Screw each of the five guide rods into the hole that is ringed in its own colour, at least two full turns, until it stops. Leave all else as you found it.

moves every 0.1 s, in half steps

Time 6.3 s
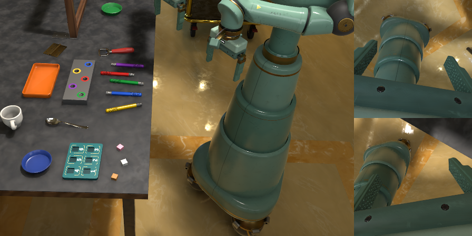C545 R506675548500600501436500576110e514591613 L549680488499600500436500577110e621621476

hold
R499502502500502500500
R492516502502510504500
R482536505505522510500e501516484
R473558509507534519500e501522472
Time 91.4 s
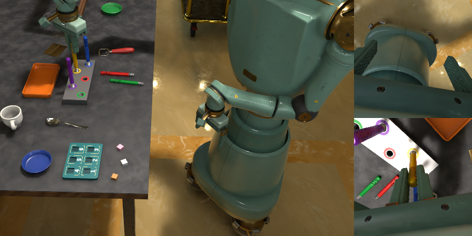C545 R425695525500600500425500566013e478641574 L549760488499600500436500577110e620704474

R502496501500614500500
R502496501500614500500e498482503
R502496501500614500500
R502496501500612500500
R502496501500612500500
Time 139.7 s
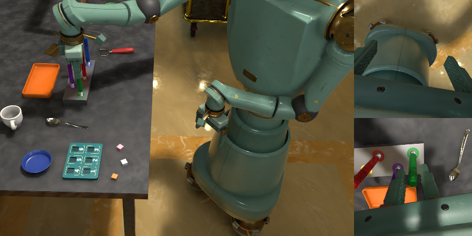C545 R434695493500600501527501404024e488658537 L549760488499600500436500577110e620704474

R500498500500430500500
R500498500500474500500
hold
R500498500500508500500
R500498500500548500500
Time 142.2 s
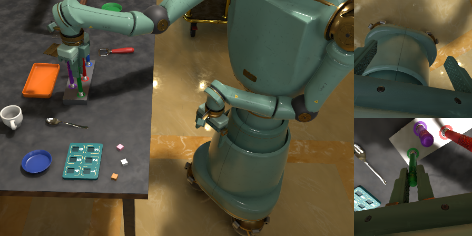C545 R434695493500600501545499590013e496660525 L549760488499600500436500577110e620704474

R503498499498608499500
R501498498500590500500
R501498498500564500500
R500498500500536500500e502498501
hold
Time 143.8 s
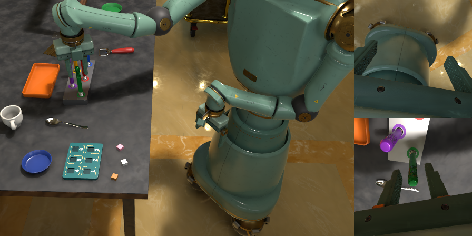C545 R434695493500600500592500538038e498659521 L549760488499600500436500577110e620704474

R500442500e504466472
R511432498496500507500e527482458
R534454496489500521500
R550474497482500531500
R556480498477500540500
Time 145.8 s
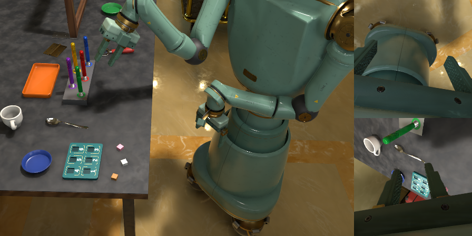C545 R455680491451582471577556530038e530687522 L549759488499600500436500577110e620704474

hold
hold
hold
hold
hold
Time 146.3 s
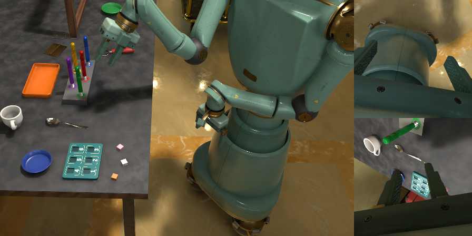C545 R455680491451582471577556530038e530687522 L549759488499600500436500577110e620704474

done
